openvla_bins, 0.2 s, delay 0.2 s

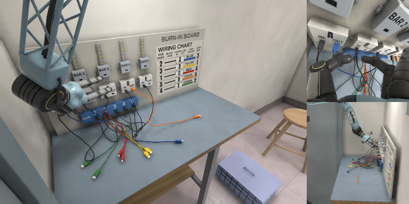R -307 0 659, -10 10 99, 79 -60 14, 24, tips 0 -27 158, 30 124 157, 0 21 160, -30 125 157. Camera 505, -3 -86 -51

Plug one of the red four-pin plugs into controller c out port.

153 140 121 119 106 119 37 128 128 128 128 128 128 128 128 128 128 128 128
